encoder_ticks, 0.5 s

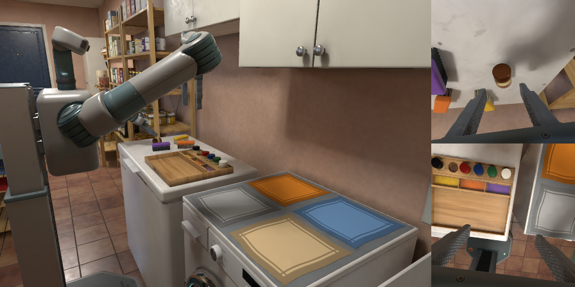R joints 123 28 -91 101 -58 98 -104, 513 -94 348, 0 0 -100, 0 -100 0, 128. L joints 79 97 -91 125 -134 48 -122, 537 572 77, 69 13 -71, -19 98 0, 65. Torso joints 661. Base. Camera 11 -1176 505, 48 84 -27, 87 -50 0
3449,2363,1015,3198,1385,3167,860,128,2947,3149,1007,3475,527,2599,659,65,661,0,0,2048

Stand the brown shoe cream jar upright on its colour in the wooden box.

3449,2363,1016,3199,1386,3167,861,128,2899,3114,957,3437,409,2540,750,62,661,0,0,2048
